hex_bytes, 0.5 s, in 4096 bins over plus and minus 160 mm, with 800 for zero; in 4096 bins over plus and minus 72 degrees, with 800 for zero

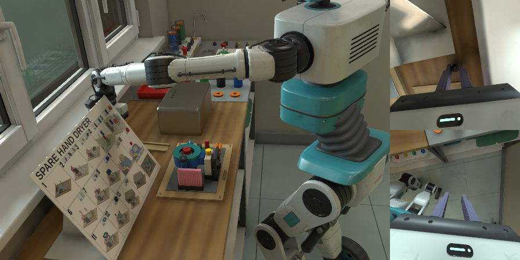R 402 552 1599, 0 100 0, 50 0 87, 40. L -343 728 1174, -3 99 -13, -97 0 26, 22. Base. Camera 764, -4 50 87, 100 8 0

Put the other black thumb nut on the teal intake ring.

800800800800800800AF68A26C93A47F77FE80EE2D800800800
